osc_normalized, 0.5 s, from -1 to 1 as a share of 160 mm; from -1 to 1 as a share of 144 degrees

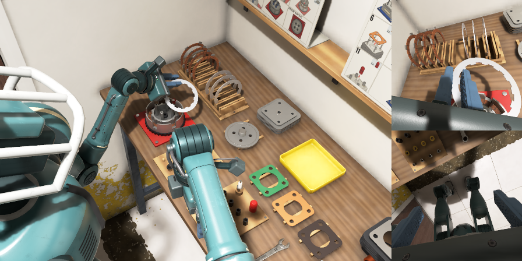R 349 -49 288, 0 0 -100, 0 -100 0, 110. L 464 479 157, 79 35 -50, 10 -88 -47, 13. Base. Camera 214 -482 1047, 21 63 -75, 95 -32 0

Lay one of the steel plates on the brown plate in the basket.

[0.000, 0.000, 0.000, 0.000, 0.000, 0.000, -1.00, -0.340, 0.149, -0.308, -0.161, -0.063, 0.022, 1.00, 0.000, 0.000, 0.000]
